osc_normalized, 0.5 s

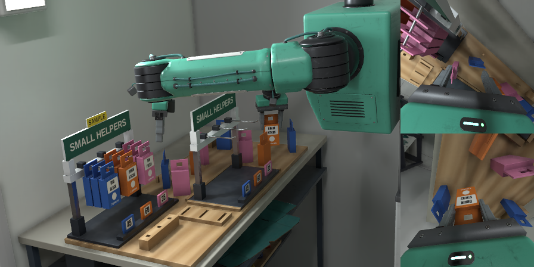R 465 -401 129, 14 -19 -97, 83 56 1, 55. L 674 30 210, 10 6 -99, 47 -88 0, 72. Base. Camera -272 1444 724, 47 -83 -29, -88 -47 -8

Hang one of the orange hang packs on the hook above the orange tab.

[-0.480, 0.506, 0.140, 0.021, 0.027, 0.504, 0.02, 0.002, -0.249, -0.311, 0.095, -0.170, 0.003, -0.31, 0.000, 0.000, 0.000]
